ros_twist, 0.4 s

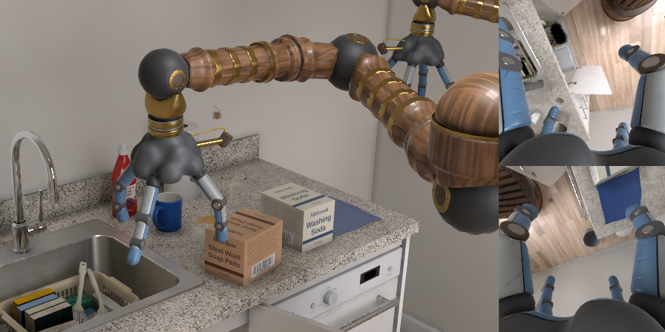R 710 -462 1331, 4 1 -100, 38 -92 0, 195, tips 0 -110 179, 109 0 179, 0 109 179, -109 0 179. L 558 450 1297, 7 -9 -99, -88 -47 -2, 170, tips 0 97 180, 143 0 160, 0 -93 180, -143 0 160. Camera -482 1239 1896, 68 -64 -35, -68 -74 3

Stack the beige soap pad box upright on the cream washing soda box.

right_twist: {linear: {x: -0.001, y: 0.001, z: 0.000}, angular: {x: 0.00, y: 0.00, z: 0.00}}
right_gripper: {position: 0.195}
right_thumb: {thumb_x: 0.000, thumb_y: 0.000, thumb_z: 0.000}
right_index: {index_x: 0.000, index_y: 0.000, index_z: 0.000}
right_middle: {middle_x: 0.000, middle_y: 0.000, middle_z: 0.000}
right_ring: {ring_x: 0.000, ring_y: 0.000, ring_z: 0.000}
left_twist: {linear: {x: 0.141, y: -0.174, z: -0.064}, angular: {x: -0.21, y: -0.07, z: -0.11}}
left_gripper: {position: 0.166}
left_thumb: {thumb_x: 0.000, thumb_y: -0.001, thumb_z: -0.005}
left_index: {index_x: 0.004, index_y: 0.000, index_z: -0.002}
left_middle: {middle_x: 0.000, middle_y: -0.023, middle_z: -0.005}
left_ring: {ring_x: -0.004, ring_y: 0.000, ring_z: -0.002}
